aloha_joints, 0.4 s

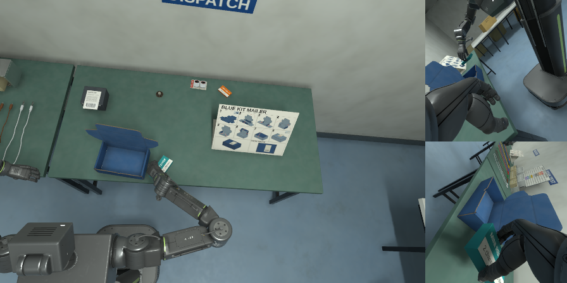R joints 43 81 -60 137 44 -45 -1, 434 -243 940, 43 -25 -87, 50 87 0, 54, tips 12 -1 105, 17 64 106, 3 66 105, -10 58 102, -23 62 92. L joints 50 84 -60 107 121 -74 -81, 380 331 939, -1 -1 -100, 10 100 -1, 34, tips 12 -16 104, 18 -63 106, 4 -63 105, -10 -62 102, -23 -65 92. Torso joints 725. Base. Camera 96 -353 2227, 36 -12 -93, -1 -99 12
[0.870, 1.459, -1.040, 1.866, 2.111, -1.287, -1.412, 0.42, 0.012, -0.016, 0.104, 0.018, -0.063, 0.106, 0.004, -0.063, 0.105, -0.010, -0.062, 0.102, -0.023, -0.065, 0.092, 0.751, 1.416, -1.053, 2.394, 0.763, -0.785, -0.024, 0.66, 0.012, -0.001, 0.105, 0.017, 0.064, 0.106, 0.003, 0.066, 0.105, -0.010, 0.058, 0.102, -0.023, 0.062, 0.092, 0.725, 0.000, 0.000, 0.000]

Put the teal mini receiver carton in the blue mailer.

[0.870, 1.460, -1.040, 1.866, 2.111, -1.286, -1.413, 0.43, 0.012, -0.016, 0.104, 0.018, -0.063, 0.106, 0.004, -0.063, 0.105, -0.010, -0.062, 0.102, -0.023, -0.065, 0.091, 0.884, 1.238, -1.132, 2.310, 1.029, -0.770, -0.435, 0.48, 0.014, 0.016, 0.106, 0.017, 0.046, 0.102, 0.003, 0.065, 0.105, -0.010, 0.059, 0.102, -0.023, 0.061, 0.092, 0.725, 0.000, 0.000, 0.000]
